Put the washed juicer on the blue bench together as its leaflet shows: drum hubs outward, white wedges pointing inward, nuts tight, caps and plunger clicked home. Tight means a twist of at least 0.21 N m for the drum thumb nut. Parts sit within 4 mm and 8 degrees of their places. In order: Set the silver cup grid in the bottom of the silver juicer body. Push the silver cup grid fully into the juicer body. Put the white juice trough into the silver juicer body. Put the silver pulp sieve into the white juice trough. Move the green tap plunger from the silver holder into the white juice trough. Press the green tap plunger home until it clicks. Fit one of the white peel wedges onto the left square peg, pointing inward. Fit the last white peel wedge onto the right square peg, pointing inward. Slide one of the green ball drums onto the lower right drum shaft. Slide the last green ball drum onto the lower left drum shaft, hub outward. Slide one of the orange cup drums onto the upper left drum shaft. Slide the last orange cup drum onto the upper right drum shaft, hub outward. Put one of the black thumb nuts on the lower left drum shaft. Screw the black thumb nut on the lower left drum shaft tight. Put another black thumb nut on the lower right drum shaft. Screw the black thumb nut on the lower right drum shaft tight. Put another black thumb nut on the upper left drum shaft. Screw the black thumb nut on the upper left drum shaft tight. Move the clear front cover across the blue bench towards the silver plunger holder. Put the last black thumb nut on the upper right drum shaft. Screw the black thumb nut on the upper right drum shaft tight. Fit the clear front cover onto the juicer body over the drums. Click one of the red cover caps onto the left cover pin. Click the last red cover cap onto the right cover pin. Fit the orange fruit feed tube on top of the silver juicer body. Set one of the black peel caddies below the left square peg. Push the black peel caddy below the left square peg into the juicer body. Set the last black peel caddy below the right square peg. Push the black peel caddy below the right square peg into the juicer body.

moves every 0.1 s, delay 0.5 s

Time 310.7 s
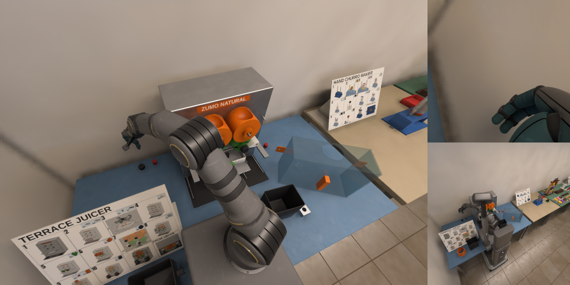C551 R412649363495600503418494557046t513510604i518569605m503568605e490569303

hold
hold
hold
hold
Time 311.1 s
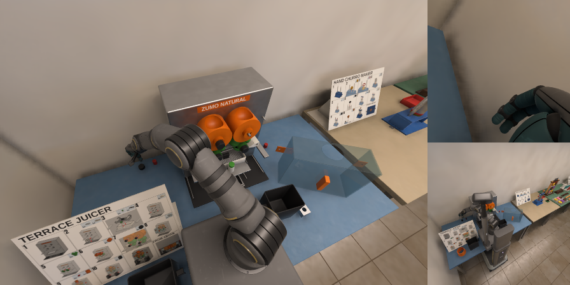C551 R407672362495600503416494554046t513510604i518569605m503568605e484582310

R501499501
hold
R500506501
R500518502500498500500
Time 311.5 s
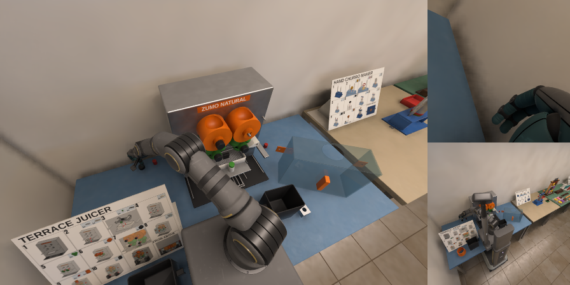C551 R404682364494600503415493553046t513510604i518569605m503568605e482591313

R499527503
R500531503
R500528502
R500522501
R500515501
hold
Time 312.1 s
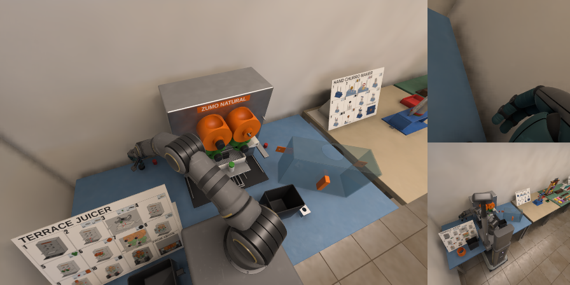C551 R404684365494600504415493553046t513510604i518569605m503568605e481593314

hold
hold
hold
Rt500503500i500497500m500497500
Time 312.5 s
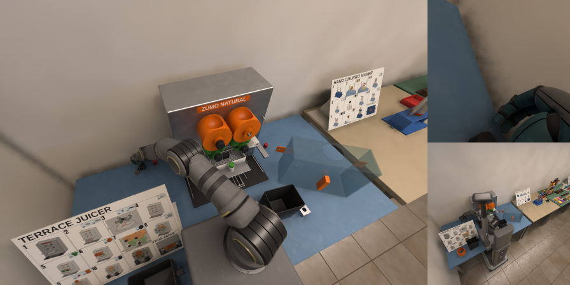C551 R403693365494600503415493551046t513510604i518569605m503568605e481601316

Rt500506500i500495500m500495500
Ri500495500m500495500
Rt500504500i500495500m500495500
Rt500504500i500495500m500495500
Rt500504500i500495500m500495500
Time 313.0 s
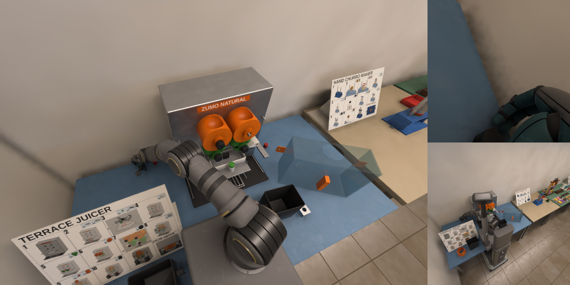C551 R403695365494600503415493552045t513510604i518568605m503568605e480603316

Rt500504500i500495500m500495500
Rt500504500i500495500m500495500
Rt500501500i500499500m500499500
Rt500505499i500498499m500499499
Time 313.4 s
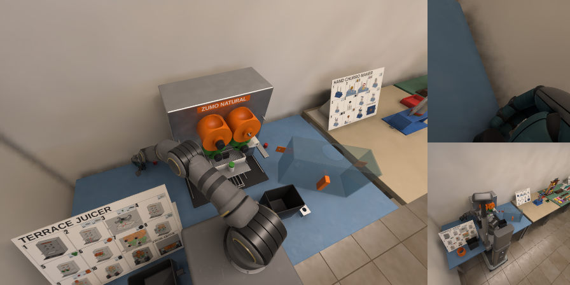C551 R403695365494600503415493552034t513516604i518562605m503562605e480603316

Rt501509498i500496499m500498499
hold
R501498500i499494499m500496499
R501490500t500505499i499496499m500497499
R501482500
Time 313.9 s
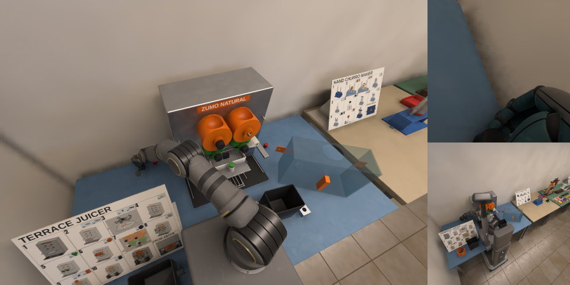C551 R403695365494600504415493552027t513518605i518558606m503558606e480603316

R501483500
R501488500
R501495500
hold
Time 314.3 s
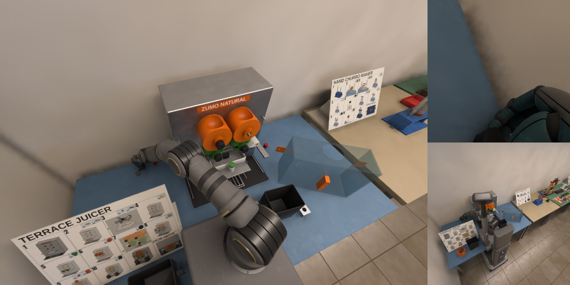C551 R403695365494600503415493551025t513520604i518558605m503558605e480603316

hold
R510487502502497497500
R519475504504494493500
R527463507506492490500
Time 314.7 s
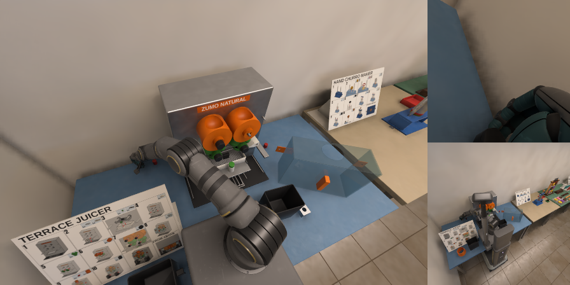C551 R403690365494600504415493551026t513519604i517557605m503557605e481599315

R530457507508492488500
R532452509510492487500t499507499i500496499m501497499
R533447509513493486500t499508499i500495499
R534442511518493486500
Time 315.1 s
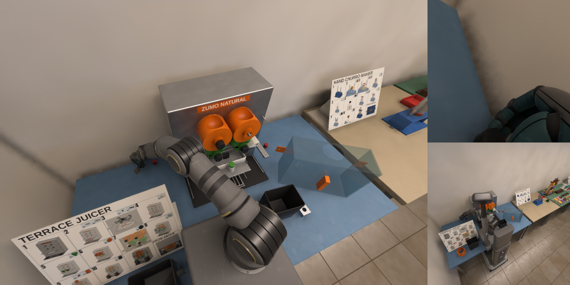C551 R405689366496600504414494550026t513519604i517557605m503557605e481598315

R534437512523494486500
R534434514528494486500
R532433515531494486500t501508498
R530434515533495488500
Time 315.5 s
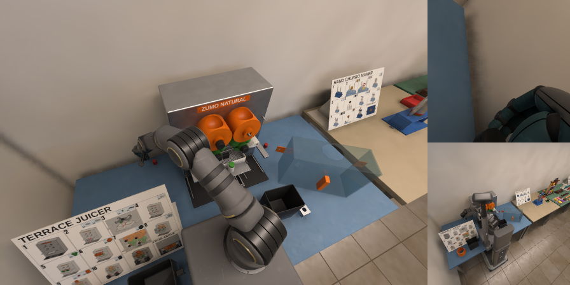C551 R414675368508599514409501542026t513519604i518557605m503557605e485585312

R527436516534495489500
R524439516534494491500
R521443516533494492500
R514458511524495495500
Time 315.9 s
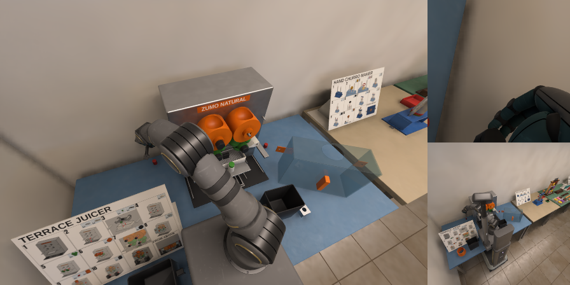C551 R426655373520589541407505535025t512519605i518557605m504558605e487571300

R507475506
hold
Rt500507499i500496499
Rt500505499i500497499
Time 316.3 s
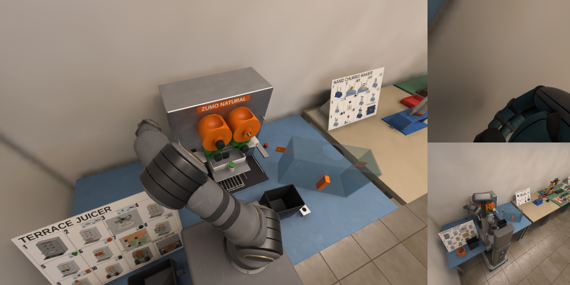C551 R435634380526565571405504531025t513519604i518557605m504558605e484565282

R501499501501501499500
Rm500498499
Rt501506499
hold
